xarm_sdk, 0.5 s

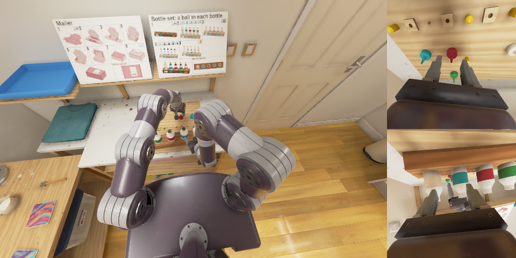R 391 -49 127, 82 23 -52, -27 96 0, 68. L 623 10 80, 25 -8 -97, 30 95 0, 45. Base. Camera 12 -9 806, 54 -7 -84, -13 -99 0
right.set_servo_cartesian([391.1, -49.1, 126.7, -179.8, 58.4, -164.3])
right.set_gripper_position(619)
left.set_servo_cartesian([622.7, 10.3, 80.0, -179.8, 15.1, 162.5])
left.set_gripper_position(411)
base.move(0.0, 0.0, 0.0)

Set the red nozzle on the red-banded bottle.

right.set_servo_cartesian([405.6, -16.5, 109.3, -180.1, 61.6, -161.5])
left.set_servo_cartesian([622.8, 10.7, 78.9, -179.8, 15.2, 162.5])
base.move(-0.1, -0.1, 0.0)
